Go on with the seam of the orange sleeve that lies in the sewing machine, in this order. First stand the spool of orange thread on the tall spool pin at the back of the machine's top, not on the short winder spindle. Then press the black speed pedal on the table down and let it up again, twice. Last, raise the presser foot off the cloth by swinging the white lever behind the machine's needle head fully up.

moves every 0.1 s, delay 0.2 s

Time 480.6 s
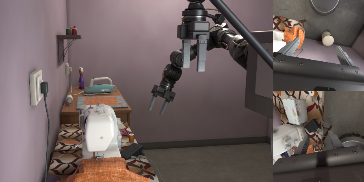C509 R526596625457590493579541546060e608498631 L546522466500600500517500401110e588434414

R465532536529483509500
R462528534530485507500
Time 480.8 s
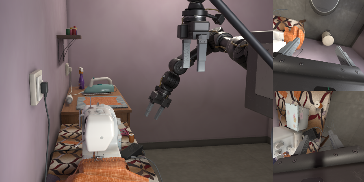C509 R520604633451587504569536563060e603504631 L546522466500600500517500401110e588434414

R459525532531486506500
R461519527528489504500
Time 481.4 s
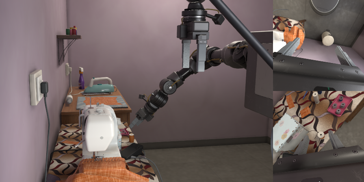C509 R500617647440573532548501588060e590524629 L546523466500600500517500401110e588434414

hold
hold
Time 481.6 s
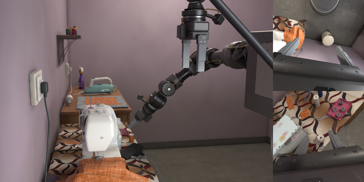C509 R499617647439572533548500588060e589525629 L546522466500600500517500401110e588434414

hold
R500501501500500500495
R498511502
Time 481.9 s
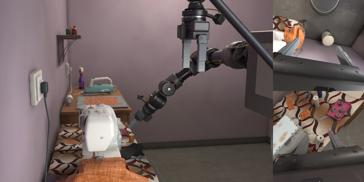C509 R499617648439572534548500588060e590525629 L546522466500600500517500401110e588434414

R497523503500499501495
R496531503
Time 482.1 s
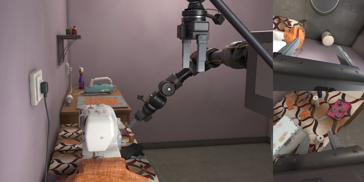C509 R499618648439572534548500588055e589526629 L546522466500600500517500401110e588434414

R495533504500500500495
R495528503
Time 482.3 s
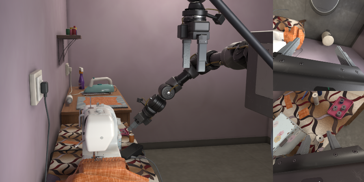C509 R498624649439572533547500588050e587531628 L546522465500600500517500401110e588434414

R497523501
R498516501
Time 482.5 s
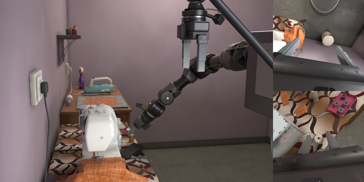C509 R497631649439572533548500588045e585536626 L546523466500600500517500401110e588434414

R499512500
R499507501
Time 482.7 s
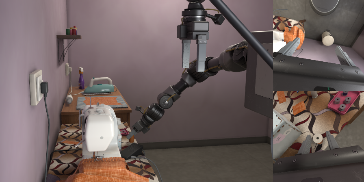C509 R496634650439572533548500588045e584539625 L546522466500600500517500401110e588434414

R500503500
hold
